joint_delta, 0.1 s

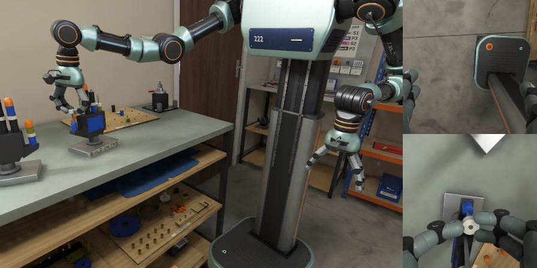R joints 55 12 46 2 -98 50, 669 -369 996, 4 -8 -100, 52 -85 9, 10, tips 0 -15 129, 12 12 130, -12 12 130. L joints -53 15 141 9 -88 102, 151 262 861, 0 0 -100, 0 -100 0, 126, tips 0 75 145, 12 -74 147, -12 -74 147. Torso joints 801. Base. Camera 892 443 1226, -65 -67 -36, -72 69 4

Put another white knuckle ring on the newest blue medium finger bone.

R498499497500504501490t500506498i500492495m500494497 B500500500
